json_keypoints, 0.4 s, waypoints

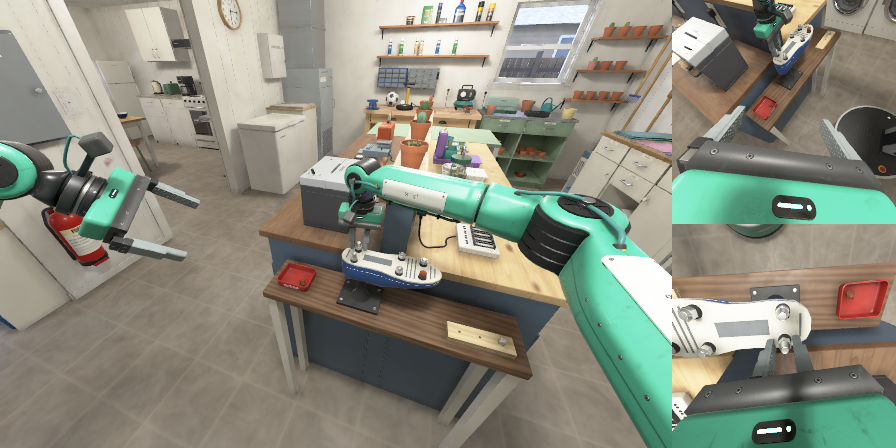R 680 5 192, 0 0 -100, 12 99 0, 25. L 470 324 373, 41 -64 -65, -91 -26 -32, 110. Base. Camera 143 12 618, 83 9 -55, 11 -99 0
{"right": {"points": [679.7, 5.1, 312.2, 676.9, -17.8, 192.2, 682.2, 27.2, 192.1]}, "left": {"points": [420.3, 400.8, 451.0, 410.4, 306.7, 352.6, 528.8, 341.1, 393.7]}, "base": [0.0, 0.0, 0.000]}

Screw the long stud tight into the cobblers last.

{"right": {"points": [679.8, 4.9, 312.7, 678.4, -5.5, 192.7, 680.8, 14.7, 192.7]}, "left": {"points": [420.3, 400.2, 451.0, 410.5, 306.2, 352.6, 528.9, 340.5, 393.8]}, "base": [0.0, 0.7, 0.000]}
